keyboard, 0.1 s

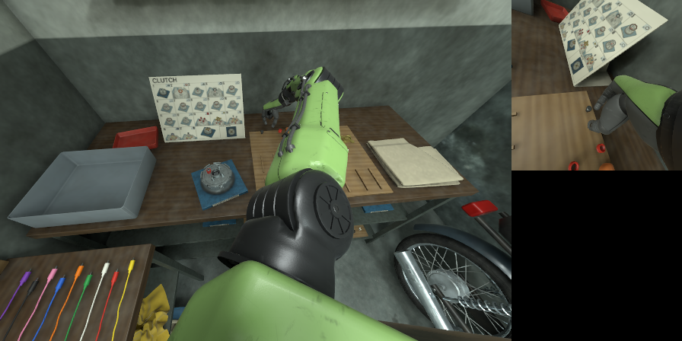R 68 527 706, -1 100 -8, -81 4 59, 14, tips 15 27 125, 15 68 126, 6 43 74, -10 40 66. Base. Head -66 52. Camera 616, 0 79 61, 100 0 0

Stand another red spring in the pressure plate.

> d13 r1 w6 e4 x1
